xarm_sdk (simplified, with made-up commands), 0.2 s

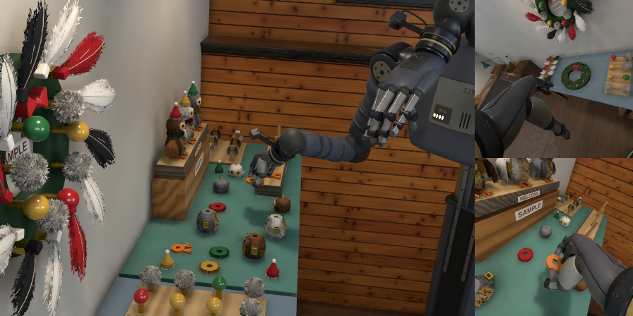R 333 -481 93, 32 -20 -93, -50 -87 2, 19, tips 17 23 106, 17 69 107, 6 44 67, -10 41 59, -21 40 54. L 554 134 482, 0 0 -100, -100 0 0, 96, tips 15 12 123, 21 -106 124, 4 -106 125, -13 -107 122, -28 -104 102. Base. Camera 1332 673 775, -59 -72 -37, -79 62 5
right.set_servo_cartesian([332.9, -480.7, 93.0, 178.9, -22.2, -29.5])
right.set_gripper_position(165)
right.move_thumb(16.8, 22.6, 106.3)
right.move_index(17.0, 68.9, 107.5)
right.move_middle(6.1, 43.7, 66.7)
right.move_ring(-9.8, 41.4, 59.3)
right.move_little(-21.2, 40.4, 53.8)
left.set_servo_cartesian([553.7, 133.8, 482.1, 180.0, 0.0, -90.0])
left.set_gripper_position(850)
left.move_thumb(15.1, 12.0, 123.1)
left.move_index(21.1, -105.7, 124.2)
left.move_middle(4.0, -106.2, 125.3)
left.move_ring(-12.5, -106.9, 121.5)
left.move_little(-28.1, -104.4, 102.2)
base.move(0.0, 0.0, 0.0)

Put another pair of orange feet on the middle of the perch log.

right.set_servo_cartesian([288.1, -513.2, 110.9, 178.9, -22.2, -30.5])
right.set_gripper_position(132)
right.move_thumb(16.7, 25.1, 105.3)
right.move_index(18.1, 64.8, 106.4)
right.move_middle(6.1, 44.5, 64.9)
right.move_ring(-9.8, 42.4, 57.3)
right.move_little(-21.2, 41.4, 52.8)
left.set_servo_cartesian([553.8, 134.0, 481.9, 180.0, 0.0, -90.0])
